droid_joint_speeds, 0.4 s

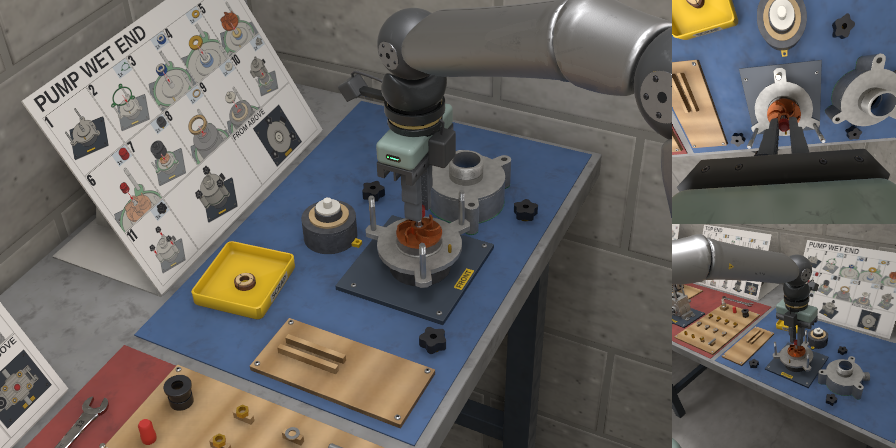R joints 42 23 20 90 -8 69 -21, 506 -244 971, 0 0 -100, -1 -100 0, 15. Torso joints 404. Camera 71 607 1714, 43 -65 -62, -87 -49 -8

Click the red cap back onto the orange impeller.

[-0.01, 0.04, -0.01, 0.06, -0.01, -0.10, 0.01, 1.00, 0.000]
